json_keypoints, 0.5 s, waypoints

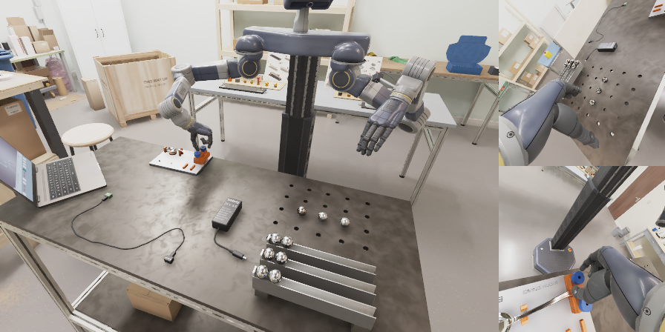R 381 -289 64, -1 1 -100, -79 61 1, 22, tips 15 21 124, 15 73 126, 6 43 74, -10 40 66, -21 39 60. L 402 358 243, 0 0 -100, -87 49 0, 96, tips 15 12 123, 21 -106 124, 4 -106 125, -13 -107 122, -28 -104 102. Base. Camera 1225 306 645, -76 -34 -56, -41 91 1
{"right": {"points": [381.4, -290.0, 183.9, 397.3, -301.8, 63.7, 364.2, -276.2, 64.1], "thumb": [14.7, 21.0, 124.2], "index": [15.2, 72.7, 125.7], "middle": [6.1, 43.2, 73.7], "ring": [-10.1, 39.9, 66.0], "little": [-21.3, 38.7, 59.9]}, "left": {"points": [401.6, 357.3, 362.9, 351.3, 386.2, 242.9, 452.5, 329.6, 242.8], "thumb": [15.0, 12.0, 123.1], "index": [21.1, -105.7, 124.2], "middle": [4.0, -106.2, 125.3], "ring": [-12.6, -106.9, 121.5], "little": [-28.1, -104.4, 102.2]}, "base": [0.0, 0.0, 0.000]}

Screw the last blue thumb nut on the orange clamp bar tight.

{"right": {"points": [381.2, -290.0, 183.8, 394.1, -299.7, 63.6, 366.8, -278.5, 64.0], "thumb": [15.2, 26.1, 124.2], "index": [15.2, 66.5, 125.7], "middle": [6.3, 43.5, 73.5], "ring": [-10.2, 39.9, 65.8], "little": [-20.9, 38.6, 60.0]}, "left": {"points": [402.4, 357.2, 362.5, 352.0, 386.1, 242.6, 453.2, 329.4, 242.5]}, "base": [0.1, -0.1, 0.000]}
